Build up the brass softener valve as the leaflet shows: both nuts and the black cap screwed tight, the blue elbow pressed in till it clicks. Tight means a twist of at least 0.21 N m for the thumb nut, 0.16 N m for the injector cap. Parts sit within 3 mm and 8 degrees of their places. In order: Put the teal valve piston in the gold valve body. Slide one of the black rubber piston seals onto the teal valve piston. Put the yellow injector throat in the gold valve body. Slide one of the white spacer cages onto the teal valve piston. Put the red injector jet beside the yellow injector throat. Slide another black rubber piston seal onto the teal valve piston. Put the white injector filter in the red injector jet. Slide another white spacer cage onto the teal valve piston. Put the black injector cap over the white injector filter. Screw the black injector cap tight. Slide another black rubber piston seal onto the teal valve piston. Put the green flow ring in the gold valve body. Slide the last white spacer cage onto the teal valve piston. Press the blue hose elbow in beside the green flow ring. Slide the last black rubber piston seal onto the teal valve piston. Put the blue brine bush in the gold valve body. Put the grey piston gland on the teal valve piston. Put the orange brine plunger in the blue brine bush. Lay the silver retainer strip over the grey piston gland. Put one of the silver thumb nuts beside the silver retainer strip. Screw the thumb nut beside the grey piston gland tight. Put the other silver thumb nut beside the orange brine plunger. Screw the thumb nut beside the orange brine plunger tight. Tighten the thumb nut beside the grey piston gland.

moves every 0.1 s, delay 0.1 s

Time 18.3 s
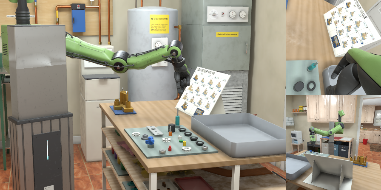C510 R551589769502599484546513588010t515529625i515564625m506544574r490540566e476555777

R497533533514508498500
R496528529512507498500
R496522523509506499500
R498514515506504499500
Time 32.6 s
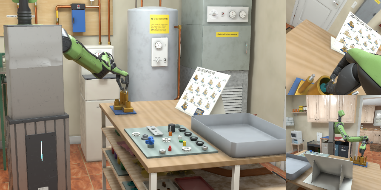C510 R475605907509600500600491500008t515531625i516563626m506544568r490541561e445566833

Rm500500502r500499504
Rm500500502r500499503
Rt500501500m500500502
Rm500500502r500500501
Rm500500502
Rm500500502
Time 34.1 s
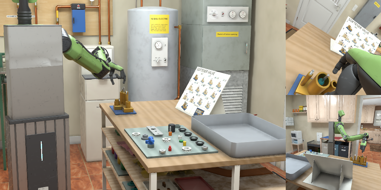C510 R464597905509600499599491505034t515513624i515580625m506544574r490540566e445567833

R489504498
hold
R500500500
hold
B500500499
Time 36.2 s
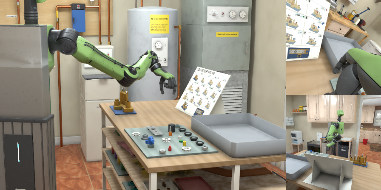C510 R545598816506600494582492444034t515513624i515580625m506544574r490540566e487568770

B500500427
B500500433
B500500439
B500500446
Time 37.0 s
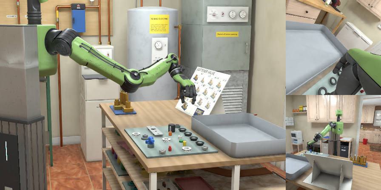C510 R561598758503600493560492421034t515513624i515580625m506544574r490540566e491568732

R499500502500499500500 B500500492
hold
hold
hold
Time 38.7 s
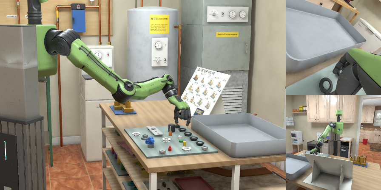C510 R554626767500600500570500429034t515513624i515580625m506544574r490540566e482580733

hold
hold
R501500501
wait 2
R500499500
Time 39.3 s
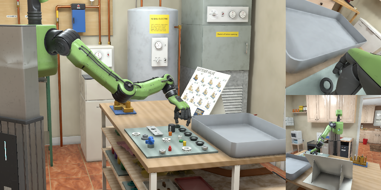C510 R554626767500600500570500429034t515513624i515580625m506544574r490540566e482580734

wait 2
R501508497500499500500
R502515496500498500500
R502516496500497500500
R501511499500496500500
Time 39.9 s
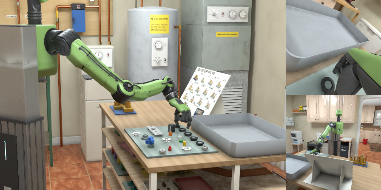C510 R555630766500600500572500430034t515513624i515580625m506544574r490540566e482581733

R500509500500497500500
R499507501500497500500
R499504500
hold
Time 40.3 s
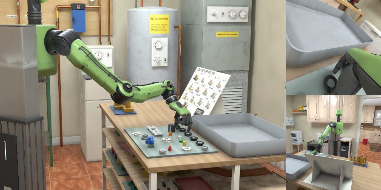C510 R555634766499600500575500434034t515513624i515580625m506544574r490540566e480582732

hold
Rt500505500i500496500
Rt500506500i500495500
hold
Rt500504500i500496500
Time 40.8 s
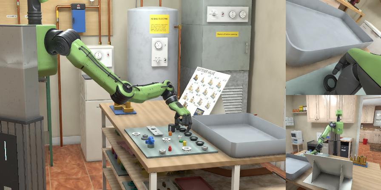C510 R555634766500600500575500434027t515518624i515576625m506544574r490540566e480582732

Rt500504500i500496500
Ri500496500
Rt500504500i500496500
Rt500501500i500499500
Rt500504499i500497499m500499499r500500498
Rm500500497r500500497
Rt500505499i500495499r500500497
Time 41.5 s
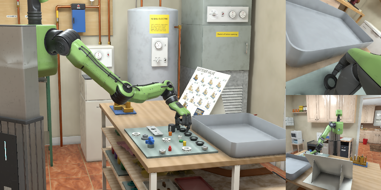C510 R555634766500600500575500434022t515521624i515573625m506544573r490540565e480582732

Rm500500497r500501497
Rm500500497
hold
hold
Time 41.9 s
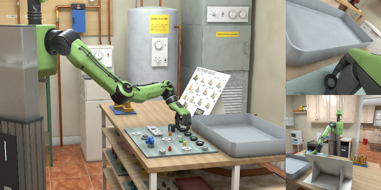C510 R555634766500600500575500434022t515521624i515572625m506544569r490541561e480582732

R500493500500503500500
R500486501500504500500
R502480507500501500500
R503476513500496500500
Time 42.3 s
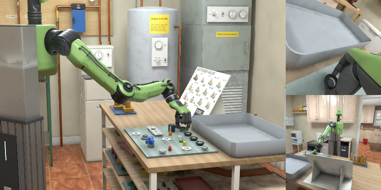C510 R555631766500600500573500431022t515521624i515572625m506544568r490541561e481581733

R505470521500490501500
R506467527500485501500
R506465531500483500500
R504464531500482500500
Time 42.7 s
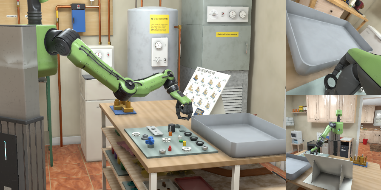C510 R557617776499600500583501444022t515521624i515572625m506544568r490541561e484577738

R503465530500483500500
R503467529500484500500
R502473524500486499500
R501480517500490499500
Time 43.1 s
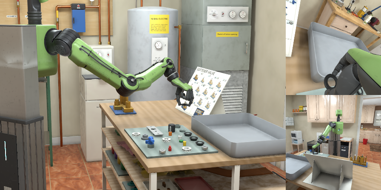C510 R559603788499600500594501466022t515521624i515572625m506544568r490541561e486573745

R500489509500495500500
hold
R500500501
hold
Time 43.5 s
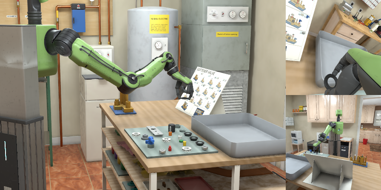C510 R559599791499600499596501473022t515521624i515572625m506544568r490541561e487572746

R500500501
hold
hold
R500500500
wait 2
B500500502
B500500511
B500500525
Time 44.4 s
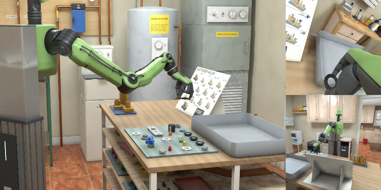C510 R559599792499600500596501473022t515521624i515572625m506544568r490541561e487572748

R499500502500499500500 B500500539
B500500550
B500500559
R499500500 B500500567
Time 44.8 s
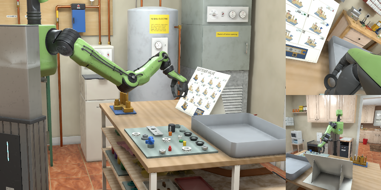C510 R553599811499600499599501483022t515521624i515572625m506544568r490541561e485573758

R499500500 B500500573
B500500577
R499499501 B500500577
B500500576
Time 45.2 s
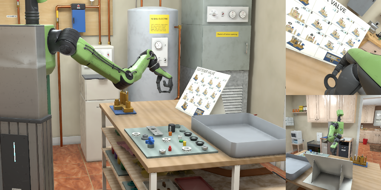C510 R530599852499600499600501508022t515521624i515572625m506544568r490541561e476573788

B500500572
B500500567
B500500558
B500500549
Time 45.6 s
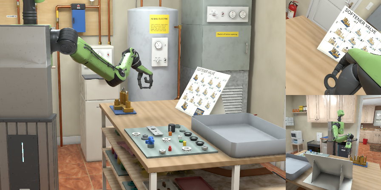C510 R502599882499600499596501528022t515521624i515572625m506544568r490541561e464573807

R501500499 B500500537
B500500524
B500500511
R501500499
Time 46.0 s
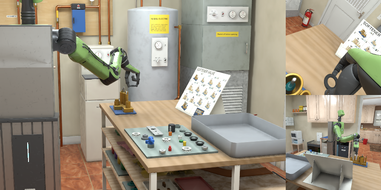C510 R488599893500600499593501537022t515521624i515572625m506544568r490541561e458573814

hold
hold
hold
R494499506500496500500
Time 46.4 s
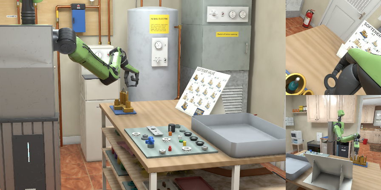C510 R488599894500600499593500537022t515521624i515572625m506544568r490541561e458573814

R488498513500491500500
R482497519500487500500
R479497522500486500500
R480499520500487500500
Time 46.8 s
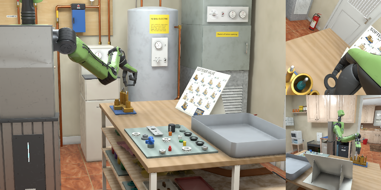C510 R483598900500600499587501550022t515521624i515572625m506544568r490541561e454572818

R483500517501489500500t499504499i501496500r500500499
R487504513501491500500
R489508510500493500500
R494514506500495500500
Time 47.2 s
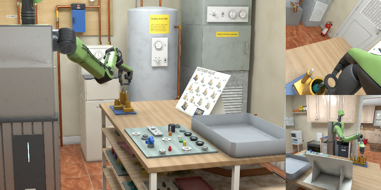C510 R476599906500600499578500563021t514522624i515572625m506544568r490541560e450572820

R498517503
R499519500
R499517500500499500500
R500510500
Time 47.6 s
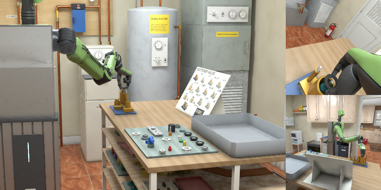C510 R475606907500600499576500565022t514521624i515572625m506544568r490541560e449575819

R500504499
hold
Rt501504500
hold
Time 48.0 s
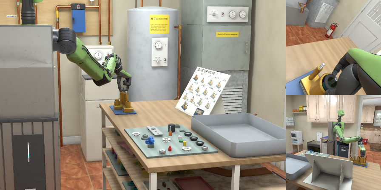C510 R475608907501600499575500566022t514521624i515572625m506544568r490541560e449575819

hold
R500500501501500500500
hold
hold
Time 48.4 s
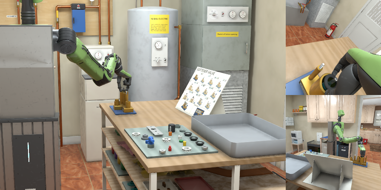C510 R475608907501600499575500566022t514521624i515572625m506544568r490541560e449575819

hold
hold
R500500499
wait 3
Rt502504499
hold
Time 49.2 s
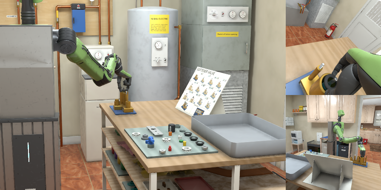C510 R475608907501600500575500566022t514521624i515572625m506544568r490541560e449575819

R500499500
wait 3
Rt500502500i500498500
Rt499500500i500499500
Rt500498500i500501500
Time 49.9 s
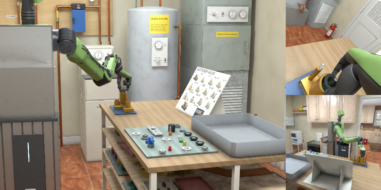C510 R475608907501600500575500566022t516521624i515572625m506544568r490541560e449575819

Rt500497500i500503500
hold
Rt500499500m500500501r500500501
Rm500500503r500499503
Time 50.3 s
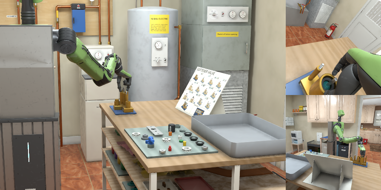C510 R475608907501600500575500566026t516519624i515575626m506544568r490541560e449575819

Rt500499500m500500504r500499504
Rm500500504r500500504
hold
Rm500500502
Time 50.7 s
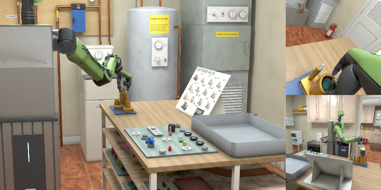C510 R475608907501600500575500566027t516518624i515576626m506544572r490540564e449575819

Rr500500501
hold
R500499497501500499500t500497500i500503500
R500497491503500497500
R498497486504498496500
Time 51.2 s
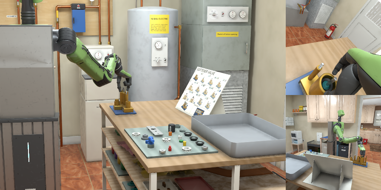C510 R475608906503600502575497566030t515516624i515578626m506544574r490541566e450577816

R494501484505496495500
R492504487504495496500
R493506493503496497500
R496506499501497499500
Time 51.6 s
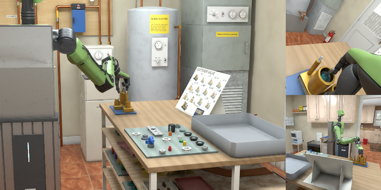C510 R473609901508599508571488570031t515515624i515578626m506544574r490541566e453583808

R498507500
R499506500500499500500
R499506500
R500505500
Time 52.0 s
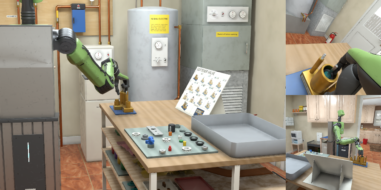C510 R473611901509599508569488571031t515515624i515578626m506544574r490541566e453584807

R500505500
R500504500
R500503500
R500502500
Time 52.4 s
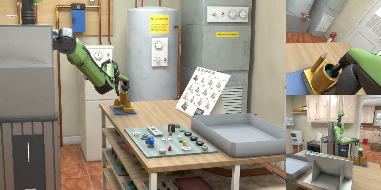C510 R473613901508599508569488571031t515515624i515578626m506544574r490541566e453584806

R500502500500499500500
R500502500
R500501500500500500500
R500498500
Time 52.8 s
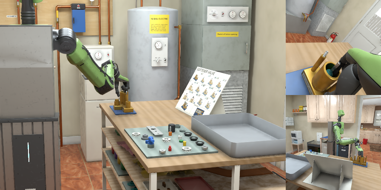C510 R473614901508599508569488572031t515515624i515578626m506544574r490541566e453584806

R500494500
R500489500500501500500
R500486500500502500500
R501484500500502500500
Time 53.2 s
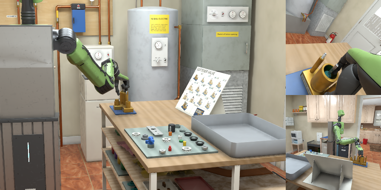C510 R473610901509599508570488570031t515515624i515578626m506544574r490541566e453583807

R502484500500502500500
R502484500500502500500
R503484499500503500500
R504487503498503501500
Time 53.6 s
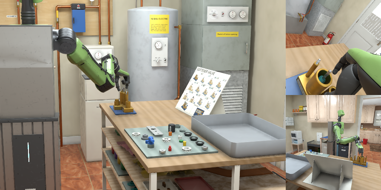C510 R474604901509599508572488568031t515515624i515578626m506544574r490541566e454581808

R505493512496504504500
R505498517495504506500
R503500517495503506500
R501500512496502504500
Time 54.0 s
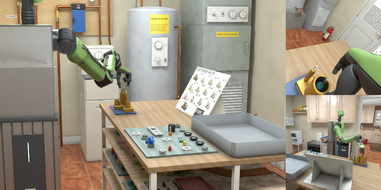C510 R476602906502600501576498564031t515515624i515578626m506544574r490541566e450574818

R500499505
R499499500500500500500
hold
hold
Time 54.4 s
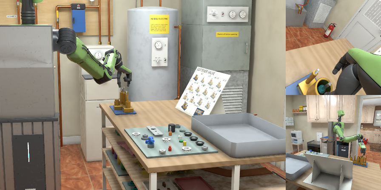C510 R475601907500600500577500564031t515515624i515578626m506544574r490541566e449573820

R511494498497501500500t500509500i500491500
R523486495494502499500t500503500i500497500
R534478491492503499500t500505500i500495499m500500498r500500498
R540475487490504500500t500504500i500494500m499500500r500499500
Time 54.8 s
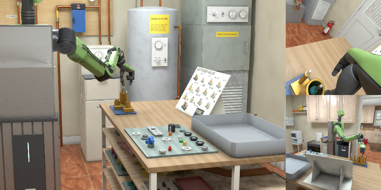C510 R484596905501600492578504562024t515520624i515573625m506544574r490541566e452567823

R542473483490504501500t500503500i500495500
R542473480490503501500t500503500i500496500m500500501r500500501
R543474477491503502500t500504500
R542474475492503503500t500502500i500496500
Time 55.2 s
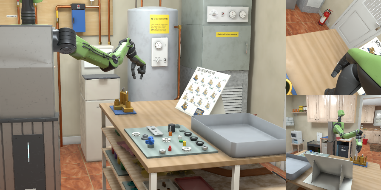C510 R502585897498597478581515556017t516524624i515568625m506544574r490540566e459553826

R541475473493502503500t500503499i500495499m500500498r500500497
R539476470494501503500t500501500i500499500m500500501r501500500
R538478468495501503500t499501500i499502500m500500501r500500501
R537479467496501504500
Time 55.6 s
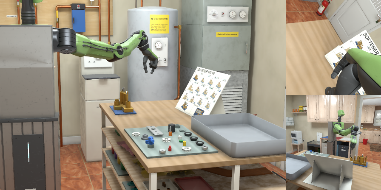C510 R519575884492595469581524553014t516526624i515566625m506543574r490540565e467540824

R537479465497501504500
R536480463498500504500
R534482461498500505500
R533483459499500505500
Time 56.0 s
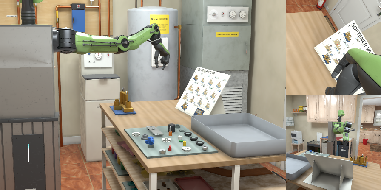C510 R532567870486593466580531551014t515526624i515567625m506544574r490540566e473532820

R532485458500500504500
R530486457501500504500
R529487456501499504500
R528489454502499503500
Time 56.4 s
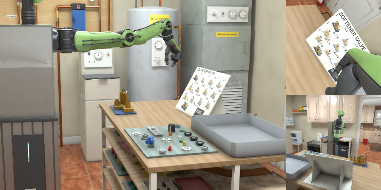C510 R547560850479592467577536552014t515526624i515567625m506544574r490540566e483522809

R526491453503499503500
R525492452503499503500
R523493451504499503500
R522494450504499502500
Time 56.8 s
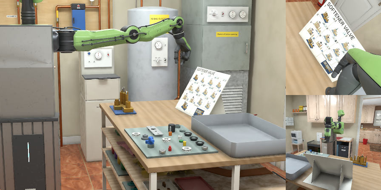C510 R558557829475593471575537555014t515526624i515567625m506544574r490540566e489517797

R520494449505499501500
R519496448505498501500
R517498448505498501500
R515501448506499500500
